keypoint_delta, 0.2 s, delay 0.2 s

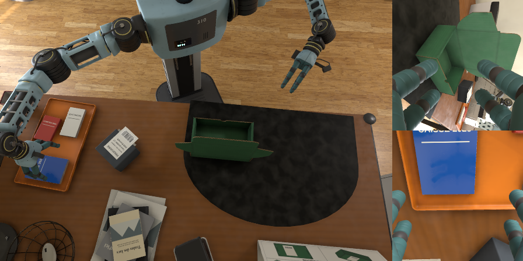R -562 863 201, 0 100 0, 18 0 98, 106, tips 19 -61 131, 19 61 131, -19 61 131, -19 -61 131. L 326 789 460, -52 38 -76, -21 -93 -31, 39, tips 19 28 131, 19 -28 131, -19 -28 131, -19 28 131. Base. Camera 980, -2 94 34, 100 2 0

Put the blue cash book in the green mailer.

R490568487500500496501500505t500501500i500500500m500500500r500501500 L500500500499500499500500499t500500499i500500500m500500500r500500500 B500500500
